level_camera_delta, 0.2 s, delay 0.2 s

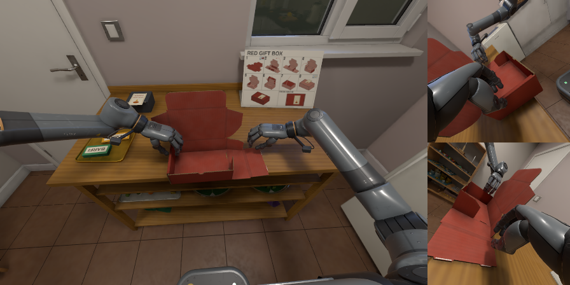R 172 498 448, -44 89 8, -87 -45 19, 16, tips 17 30 124, 25 63 125, 6 63 125, -14 63 121. L -161 469 389, 18 98 -1, -98 18 -1, 25, tips 17 -26 123, 25 -68 125, 6 -67 124, -14 -67 121. Base. Head -4 47. Camera 1405, 0 73 68, 100 0 0

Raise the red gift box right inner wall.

R499514540500500502499t500500500i500499500m500500500r500500500 L555519491499483517537t500519500i502482500m500481500r499482500 B500500500
